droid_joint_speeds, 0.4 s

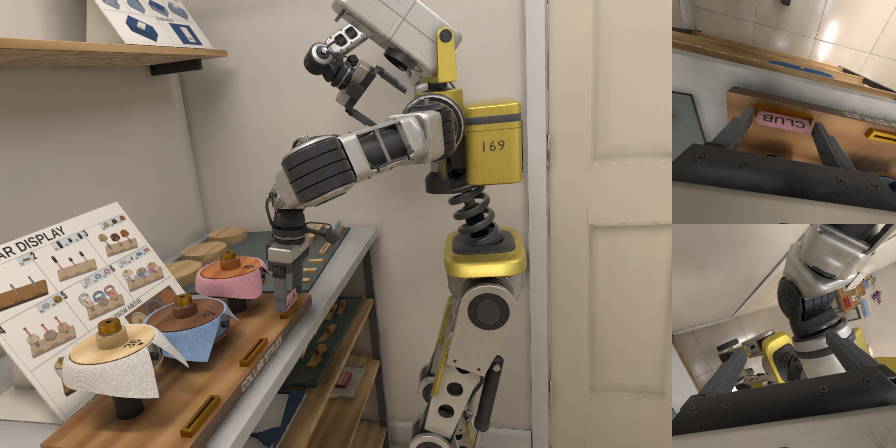R joints 163 20 -139 117 -4 109 145, 174 -161 393, -72 -24 -64, -69 19 70, 110. L joints 88 67 -110 129 68 -70 65, 348 246 59, 14 0 -99, 5 100 0, 82. Torso joints 450. Base. Camera -20 1185 467, 25 -93 -26, -97 -23 -11

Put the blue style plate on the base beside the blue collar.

[0.00, 0.00, 0.00, 0.00, 0.00, 0.00, 0.00, 0.00, 0.10, 0.01, 0.09, 0.06, 0.14, -0.12, 0.01, 0.26, 0.000, 0.000, 0.000, 0.000]
